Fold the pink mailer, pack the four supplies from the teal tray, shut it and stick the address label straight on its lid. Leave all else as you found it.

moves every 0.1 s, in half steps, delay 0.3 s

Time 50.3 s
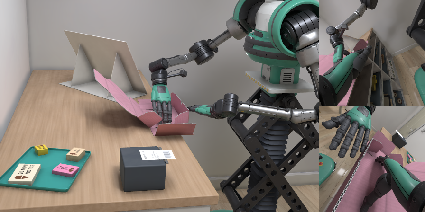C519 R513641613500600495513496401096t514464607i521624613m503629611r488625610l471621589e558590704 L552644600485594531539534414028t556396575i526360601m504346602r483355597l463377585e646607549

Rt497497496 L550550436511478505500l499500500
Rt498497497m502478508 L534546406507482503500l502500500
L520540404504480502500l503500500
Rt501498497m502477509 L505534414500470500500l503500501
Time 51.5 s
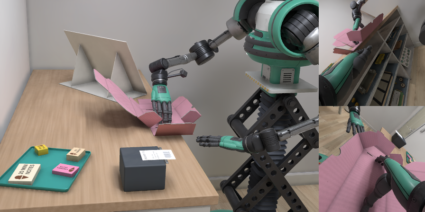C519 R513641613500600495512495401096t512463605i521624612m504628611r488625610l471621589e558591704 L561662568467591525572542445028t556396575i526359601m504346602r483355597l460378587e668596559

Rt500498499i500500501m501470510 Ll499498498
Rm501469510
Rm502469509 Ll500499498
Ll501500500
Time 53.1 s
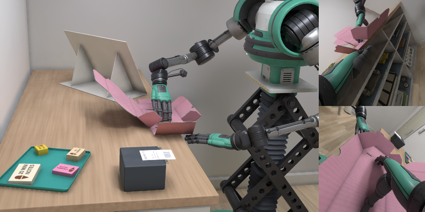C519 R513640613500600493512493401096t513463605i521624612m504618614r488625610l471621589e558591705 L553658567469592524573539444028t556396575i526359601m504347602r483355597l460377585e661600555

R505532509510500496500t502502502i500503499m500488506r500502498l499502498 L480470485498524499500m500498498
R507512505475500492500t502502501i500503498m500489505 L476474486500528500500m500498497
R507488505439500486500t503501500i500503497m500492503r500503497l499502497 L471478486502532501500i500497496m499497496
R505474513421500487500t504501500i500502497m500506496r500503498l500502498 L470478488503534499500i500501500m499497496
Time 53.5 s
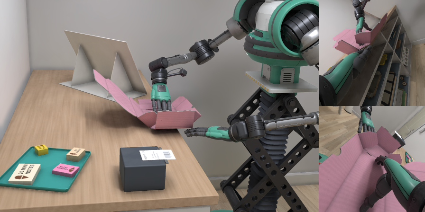C519 R512640614499600494512494401096t514466610i521624612m505621615r488625610l471621589e558590705 L552652566473593524570536438027t556396575i526360601m505348604r483355597l460377585e660599549

R502474520419502486500t505504503i500500499m500514493r500501499l500500499 L469478492500536500500i500497496
R500478526421502487500t505501502i500503498m500515492r500503497l499503496 L467480495500534500500
R500482526425502487500t506502502m500512492 L465480496500534500500m499496495
R501496518447502491500t507502502r500502498 L463480500503534499500
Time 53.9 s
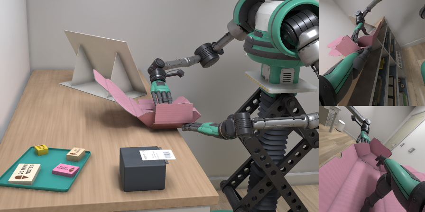C519 R513633614505591458512458410096t512463605i521627609m504616617r487628607l470622587e565595710 L547647563480593529553536423026t556396575i526361602m505349604r483355597l460377585e649600538

L464480505502534501500i500501500
R505518498487500495500t508502503 L468484515500528500500i500497496
R506520496 L473486528500522500500
Rt508502503 L480490537m499494494
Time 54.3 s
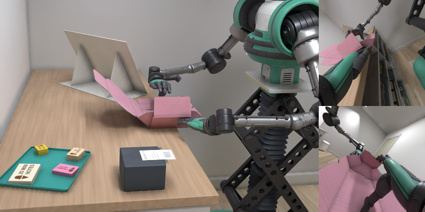C519 R512626618508569428509428431096t513464605i521630607m504630608r487631604l470623586e574601709 L541643563488593534532536412026t556396575i526359600m505350605r483355597l460377585e635600530

R507522494493500495500 L487494542m499494494
R507530488506500496500t508502503 L494500530m499494493
R508538480522500498500t509502504 L497500514500500500500i500501500m499494492
R510546471534500501500m499496504 L500502500i501497496
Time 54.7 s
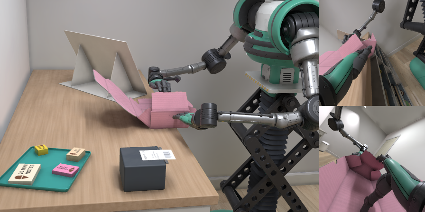C519 R512626618508569428509428431096t513463605i521630607m504630608r487631604l470623586e574601709 L536641568492593535520536409027t556396575i526359600m504348604r483355597l460377585e624601529

R511554468540500501500i499493505m499490508r500494505 L500502496i501497496m499492491
R511550474535500499500t506502501i500487510m499483513 Lm499490489
Rt505502501i499483513m499478517 Lm498488486
Rt505502502i499481515m499475518 Lm497487485
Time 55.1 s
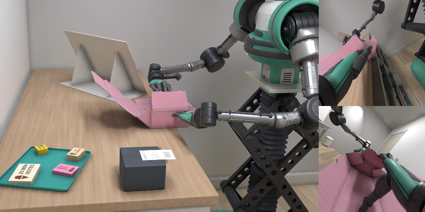C519 R512627616506578437511437423096t516464607i522641598m505645596r488632603l470623586e572600710 L536640569491593536520537409025t556396575i526360602m505351606r483355597l460377585e623602529

Rt508503502i499481513m498475516 Lm496485482
Ri500482511m499475514 Lm496484481r499501501
R509540484i500485509m499476512 Lm495483479
Rm500478510r500501499 Lm495482478
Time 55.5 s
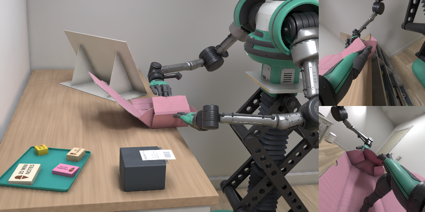C519 R512629615506581441512441420096t514463606i521634603m504640602r488630605l470623586e570599710 L537640567490592538520539410023t556396575i527360601m507356612r483355597l460377585e624601529

Rr500504497 Lm494481476
Rt509501501i501497504 Lm494479472r499500500
Rt509500500i502505500m500493503 Lm494479472
Ri502510498m500497502 Lm494478469
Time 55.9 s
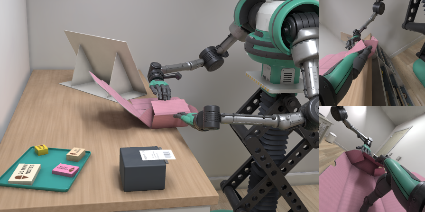C519 R512629615506581442511441420096t514465606i520618612m504624611r488629605l470623585e570599710 L537640567489592538521540411023t556396575i527359601m506356613r483355597l460377585e625602530

R512536481512502496500t508498499i503514496m500499501r500500501 L494502519493500495500
R510528487503502497500t508498498i503517493m500501499 L507506514493488495500i500501500m493478469r499501501
R509520493493500497500t509497498i503518491m500503499 L522510505495474496500i500497496
R509520495492500499500i503519489m500503498 L527512502493466495500
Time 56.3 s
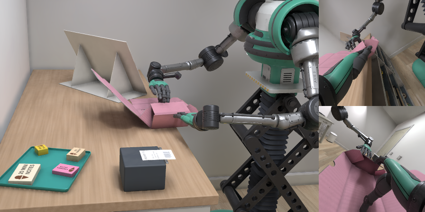C519 R512629616506582443511442419096t515466607i520614614m504620614r488631604l470624585e570598710 L537640567490592538520539410023t556396575i527359601m506356612r483355597l460377585e624602529

R508522497494502498500t508498498i503516489m500500499 L525512502493462497500
R507518505485504494500 L524514504496462498500m496488478r501500500
R504510512470504488500i503508493 L523516501498464499500m497491482
R502504522458506487500t507499499i500497501m500498501e529524486 L516514498498474499500i500501500m501498495
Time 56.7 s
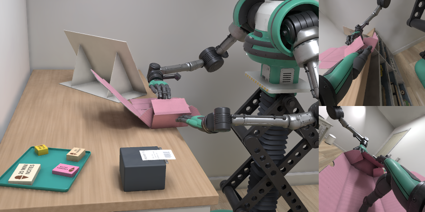C519 R511628616506579439512439422096t516463605i521627610m504629610r488631605l470624585e571599710 L540643566486593535533538414028t556396575i526360601m503345601r482355598l460377585e634601531

R501502524453508487500i498493505m500503499e531526482 Li500497496m501500500
R502510516464506492500t507498498i498493505m500504498e527524483 Lm501502503
Lm502502504
R505522498490502494500t508496496 Lm503503505
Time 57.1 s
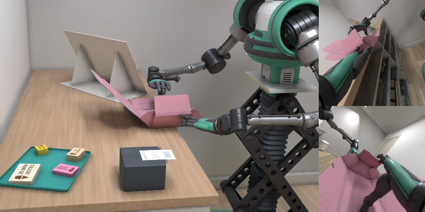C519 R511625618507567426508426434096t515464606i523636603m504626610r488631605l470624585e573601709 L545645566479593529553536424033t556396575i526361602m500336585r482356598l460377585e646600537

Rt507495496 Lm503505507
Ri500499500 Li500501500m504506508
Rt507494495 L494496504499500497500i501497496m505509512
L483480515498496499500m505511514
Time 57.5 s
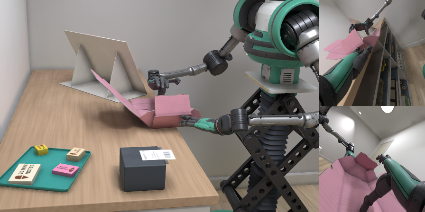C519 R511624620506561421507421440096t514465607i521630607m504630608r488631605l470624585e576603709 L545645566478593530554537424033t556396575i526359600m500337588r483356598l460377585e647600537

R505522498t508494495 L473464524498492499500m505511514
Rt508494495 L467460528496492498500m503511513
Rt508493494 L464460524497492497500m500508509
L463460522497492497500i500501500m499506506
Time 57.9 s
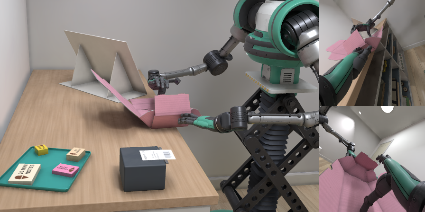C519 R511624619506561421507421440096t514465606i521629607m504630608r488631605l470624585e576603708 L543642568477592530555538426030t556396575i526360601m506342595r483356598l460377585e647601537

L468466521499492497500i500497496m498503503
Rt508493494 L476478521498492499500i500497496m498500501
Rt508492494 L485500520498494499500m497499500
L489520521498494499500m497498499
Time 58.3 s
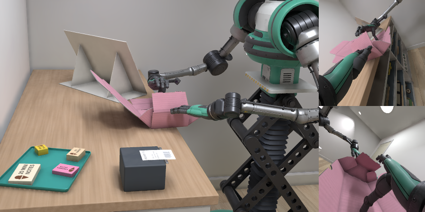C519 R511624619506560421507420440096t514464606i521629607m504630608r488631605l470624585e576603708 L538635572476593528559537428024t556396575i527360601m508354608r483356598l460377585e643602536

Rt508492493 L492528520501494498500m498497498
L495520513m498499499
Rt508492493 Li500498496m498500501
Li500498497m498500500
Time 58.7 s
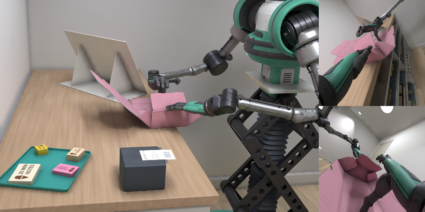C519 R511624619506560421507420440096t514464606i521629607m504630608r488631605l470624585e576603708 L534634576475593527563537431026t556396575i526359600m505350605r483356598l460377585e641603537

Li500498496m498499500
R504524500t507492493 Lm497499500
R505530493506500496500 Li500498496
R506538485522498498500 Li500498496m497502502
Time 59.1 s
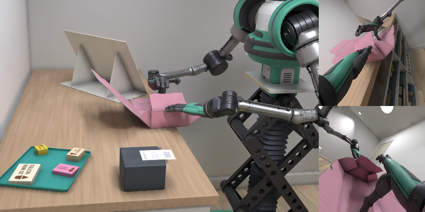C519 R511624619506560420507420440096t514463605i521629607m504630608r488631605l470624585e576603708 L534635577474593527563538432028t556396575i526358599m505347603r483356598l460377585e641604539

R506542479530498500500 Li501499496m498500499
R504544480531498498500 Lm498504504
R505544483531500498500 Li500499498m498499498
R505544483529500499500 Li500500501m498499497
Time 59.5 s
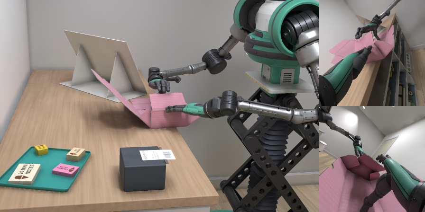C519 R511625618506567426508426433096t514463605i521629607m504630608r488631605l470624585e574602709 L534635577474593527563538432029t556396575i526357598m504347603r483356598l460377585e641604539

R505536489516500498500 L496506498497500497500i499502503m498498496
Rt505493494l500501499 Li500501502m498498496
R504524500 Lm498499496
R506524500495502496500t504493494m500499501 L497504501
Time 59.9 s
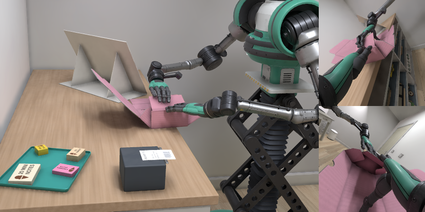C519 R511631614505586448511448415096t516462605i521630606m504631608r488631605l469625584e569598710 L534635577474593527563538432029t556396575i527356596m504348604r483356598l460377585e641604539

Rt503493494 Lm498500497
Ri499500501m500498502 Lm499499497
Rr500499500 Li500500499m500500501
Rt503493494 L501496487498502499500m501499501
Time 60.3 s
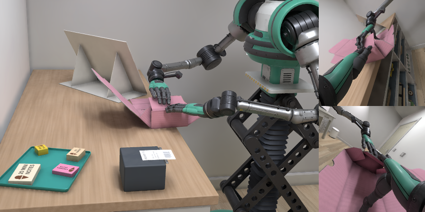C519 R511631614505586450510450414096t516462605i521630606m504632607r488631605l469625583e568597710 L534636577475593527563537432030t556396575i527356596m503346600r483356598l460377585e641604539

Ri500499501m500497502 L505488466495504502500i500501501m502500502
L514486434492508503500m501501503e514482477
L524498404491512505500e521476476
Rt502494494i500498501m500496502r499499500 L520510398491514507500
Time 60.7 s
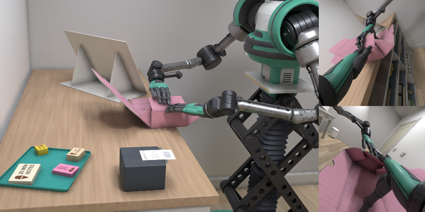C519 R512631614505586450510450414096t515462605i521631607m504632607r488631604l469625583e568597710 L534635576475593526563536431030t556396575i527356596m503345599r483356598l460377585e641604538

L500516420491512507500
L465518453491510505500
Rr500499501 L420522480490512504500
L384528493489514506500
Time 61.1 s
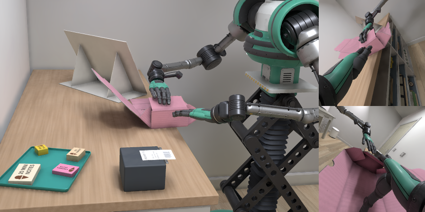C519 R512631614505586450510450414096t515462604i521630607m504631608r487631604l469625583e568597710 L538635558472593523555535424029t556396575i527357597m504346602r483356598l460377585e644599533

Rt503494495m501496503 L363530496488514508500
L357530496488512508500
R504522502t503494495 L358526494491510507500
Rt503494495 L369522492494506504500
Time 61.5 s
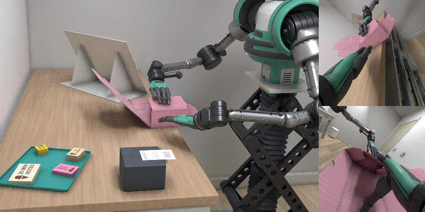C519 R512631614505586450510450414096t514463604i521630607m504631608r487631604l469625583e568597710 L521640554471594519547531417029t556396575i527357597m504346602r483356598l460377585e629601529

L388516495
Rt503494495m500495502 L413512512499500502500
L439508544
Rr500500501 L458510582508500497500
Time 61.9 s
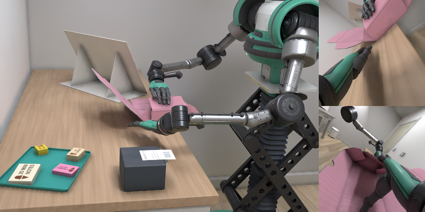C519 R512631614505586450510450414096t515463604i521630607m504631608r487631604l469625583e568597710 L494645552469594516540528413029t556396575i527357597m504346602r483356598l460377585e601601532

L464516615523502490500
Rr500501500 L474512610525504486500
L496492568513504484500
Rr500500499 L518474525500504485500
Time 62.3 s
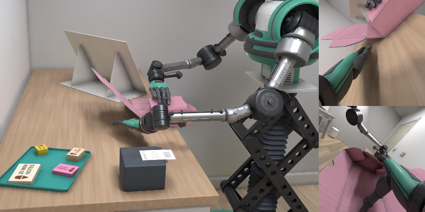C519 R512631614505586450510450414096t515462604i521630607m504630608r487630605l469625583e568597710 L484647560469593518540530413029t556396575i527357597m504346602r483356598l460377585e586599539

L530470506493506484500
Ri500501500m500497502 L532476507495506487500
L531480508496504490500
L532486511497504492500
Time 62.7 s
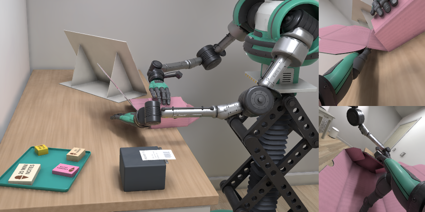C519 R511631614505587450510450414096t515462604i521629607m504630608r487631604l469625583e568597710 L484645576481594528542533415029t555396575i527357597m504346602r483356598l460377585e581599545

L534490512t502500499
R504524500497500497500m499497502 L529494510
R503530497505500498500 L517498507t504501498
R504532495507500499500t502495496
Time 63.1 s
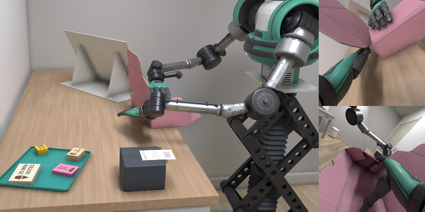C519 R511631614505587450510450414096t515462604i521630607m505630608r487631604l469625583e568597710 L490641577488596525541528413029t553396575i527357597m504346602r483356598l460377585e585599542

R503528497503500497500i500499500
R504526500
hold
Ri500497501
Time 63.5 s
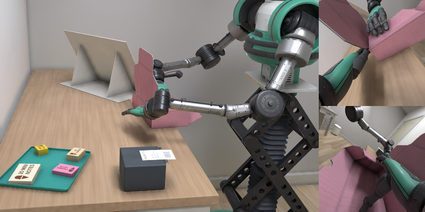C519 R512632613505589455511455411096t516462605i521632606m505632607r487631604l469625583e567596710 L493641578488596525541528413028t550395574i527357597m504346602r483356598l460377585e588601541

Rt501495496m498494504 Lt507502499
L494506498
Ri499497502 L487510488
Rt500495496 L485508462t507502500
Ri499497503m498493505 L489502431t508503500
Ri500497503 L502498399t504501501
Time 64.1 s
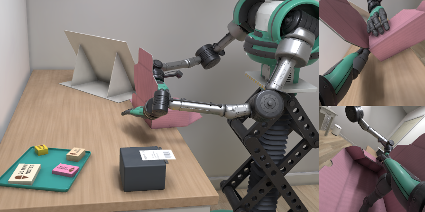C519 R512632613505589455511455411096t516462605i521631606m505632607r487631604l469625583e566596710 L493641578489596525541528413028t552395573i527357597m504346602r483356598l460377585e588601541

L519500385499500502500
R503526499499500497500 L532502401t496499501
Rt501496496 L540502434502498501500
L561502477504494502500t497499500
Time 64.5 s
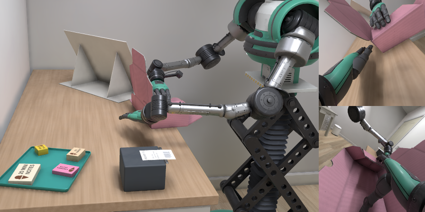C519 R512632613505589455511455411096t515462605i521630606m504631607r487631604l469625583e567596710 L492642566488596525541528413031t560398573i527357597m504346602r483356598l460377585e586598538

Rt500496496m499493504 L584500506504492502500
L610500528506490502500
Ri501496503 L624496536507488503500t499500500
Rm499492505 L632500541507488503500
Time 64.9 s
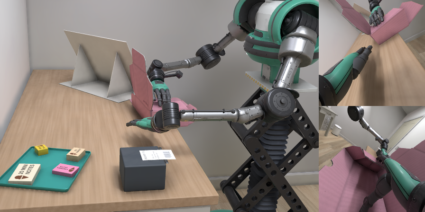C519 R512632613505589455511455412096t515462604i521630607m504631608r487631604l469625583e567596710 L501641551486596526542529414030t556396574i527357597m504346602r483355598l460377585e595598531

L633502544507488503500
L629514555509488504500
L622526565510486502500
L618538572510486502500
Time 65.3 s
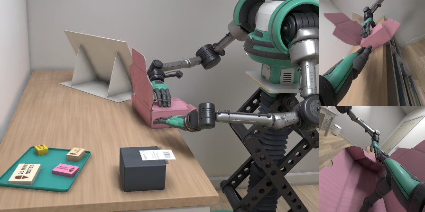C519 R512632613505589455511455412096t515462604i521630607m504631608r487631604l469625583e567596710 L525640558481594528548533419029t555396574i527357597m504346602r483355598l460377585e624602529

L615540573507488503500
L608538570507488503500
Rt500496497 L593534568507490503500
L560528565506494500500
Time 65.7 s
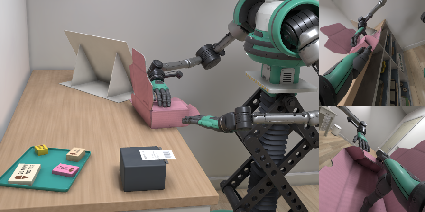C519 R512632613505589455511455412096t515463604i521630607m504631608r487631604l469625583e567596710 L547643568476592531554539425029t555396574i527357597m504346602r483355598l460377585e654598540

L526520569503496499500e523492548
L493516586e500514543
Re503502499 L471516609e480528528
L459514621e466538514
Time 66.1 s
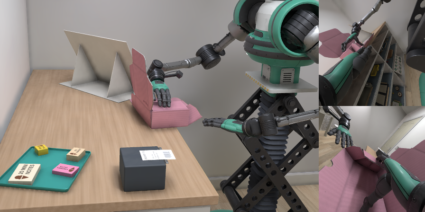C519 R512632613505589455511455412096t515463605i521630607m504630608r487631604l469625583e567596709 L569651584471590533558544432030t555396574i527357597m504346602r483355598l460377585e672591555

Rm499493504 L460512618500502500500e459538505
Ri501497502 L469496576500504500500e466530499
Rt500497497 L475476524498506499500e478516491
L476462486495512496500
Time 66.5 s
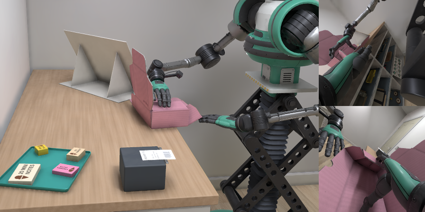C519 R512632613505589455511455412096t515463604i521630607m504630608r487631604l469625583e566596710 L565654604471590533559544432030t555396574i527357597m504346602r483356598l460377585e669595561

L468458472492518493500
L458458465490522492500
Ri501498501 L455468467490520492500
L453478472493512495500
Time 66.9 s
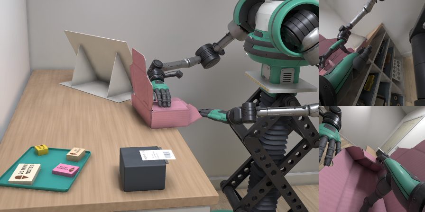C519 R512632613505589455511455412096t514463604i521629607m504630608r487631604l469625583e566595710 L561651613474591532557542429030t555396574i527357597m504346602r483355598l461379587e664600560

Rt501497497i501499500m499495502 L456488480497504497500l497499498
Rm499496502 L470494488
Rt502497497i501500500m500496502
Ll495498498
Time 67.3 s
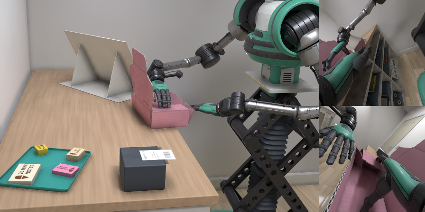C519 R512632613505590456511456411096t514463604i521628608m504629609r487631604l469625583e566595710 L554644607481594530548535420030t555396574i527357597m504346602r483355598l463378586e652605553

Rm500497502 Ll494498498
Rt502497498i500501500 Ll493498497
hold
Rm500498502 Ll493498497
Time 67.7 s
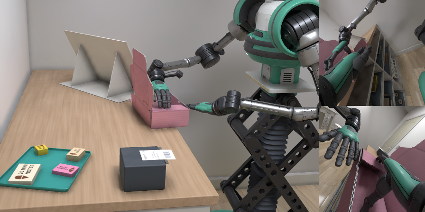C519 R512633613505590456511456411096t514463604i521628607m504629609r487631604l469625583e566595710 L551643606482594529548535419030t555396574i527357597m504346602r483355598l463378586e649606552

Ll493498496
L497506497l492498496
Rm501498501 L506514502500500500500e511498509
L519508497l493498496
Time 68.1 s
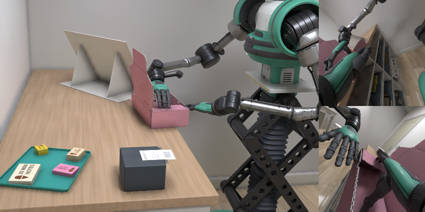C519 R512633613505590457511456411096t514463605i521629607m503629609r487631604l469625583e566595710 L551643606482594529548534419030t555396574i527357597m504346602r483355598l462378587e649606552

Rt502497498 L532486479501496498500l495499497
Rt502497498m500499501 L538454455502494496500l497499497
L531418435e543462468
Ri499500500 L500404431504504500500l498501499
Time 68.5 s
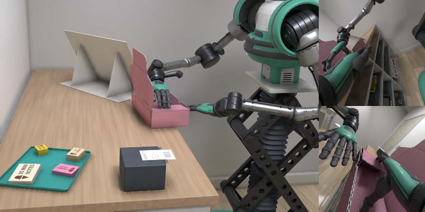C519 R512633613505590457511456411096t515463605i521630607m504629609r487631604l469625583e566595710 L553645607481594529547535419030t555396574i527357597m504346602r483355598l458376583e651606553

Rt499498498i499500500 L448416438514518503500l503501503
Rt498498498m500498501 L402432443520528508500l505502504
Rt499498497 L383438443524534510500
Ri500499500 L402448454520528508500
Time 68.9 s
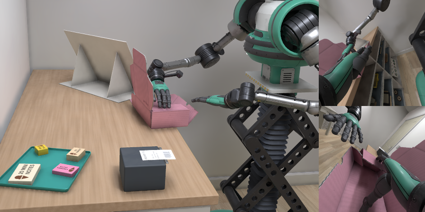C519 R512632613505590457511457410096t515462605i521630607m504630608r487631604l469625583e566595710 L559631596481593530548536420030t555396574i527357597m504346602r483355598l455375581e658599547

Rt496498497 L445470475511516505500l501500500
Rt498498498
Ri500499501 L497500501
Rm500497502
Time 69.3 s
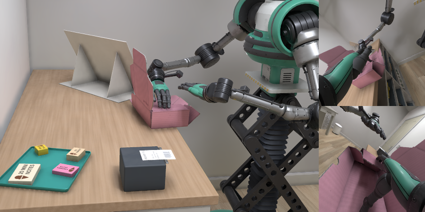C519 R512633613505590457511457410096t515463605i521631606m504631608r487631604l469625583e566595710 L540618586484587547528550418030t555396574i527357597m504346602r483355598l460377585e632605536

Rt500498498
Ri500498501 Lt509506503i500504504m501502501r500501501
Rt500498498 Lt522529518i499512512m501512510r500516513l501506506
Rt501498498 Lt517559537i498526522m502528518r503568520l505537519
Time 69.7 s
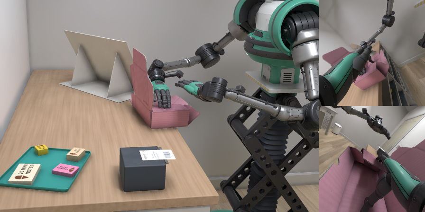C519 R512633613505590457510457410096t513463604i521631606m504631608r487631604l469625583e566595710 L538617586484586549526551418030t555396574i527357597m504346602r483355598l460377585e629605536

Lt486584546i498528521m502534519r507598490l514574505
Ri500498502 Lt443586535i498526516m501531513r507583456l517575472
Lt444563516m500520506r505539449l509547457
Rm500496503 Lt466533501m500512502l505514470
